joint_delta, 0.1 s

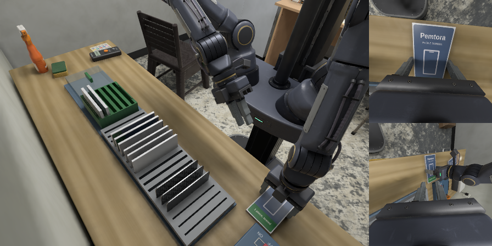R joints 16 45 60 117 -39 27 64, 357 97 995, 0 71 -71, 1 71 71, 24. L joints -17 40 -41 119 14 24 -28, 381 289 817, 1 0 -100, 1 100 0, 85. Torso joints 508. Base. Camera 777 316 1449, -45 -52 -73, -77 64 2

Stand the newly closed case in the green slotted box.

R500499502500501501500500 L491491492502495509504492 B500500500
